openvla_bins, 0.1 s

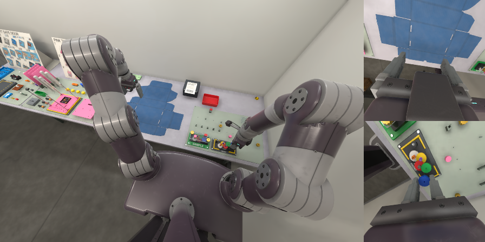R 294 131 686, 0 51 86, 56 -71 42, 28. L -288 -162 715, 0 50 87, 97 21 -12, 94. Base. Camera 753, 0 -50 -87

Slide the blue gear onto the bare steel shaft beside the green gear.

128 129 129 128 128 128 0 128 128 128 128 128 128 255 128 128 128
